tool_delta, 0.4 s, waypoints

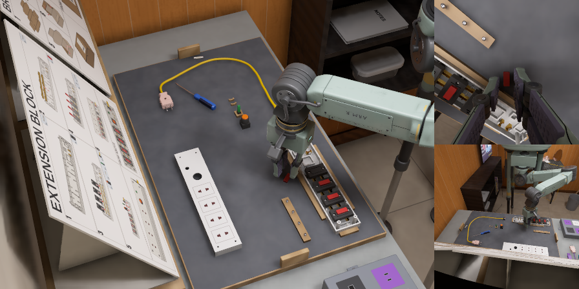R 129 1061 833, 1 100 0, -86 1 51, 19. Base. Camera 1124, -2 76 65, 100 2 0

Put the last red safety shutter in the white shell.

R500500526499501499500 B500500500
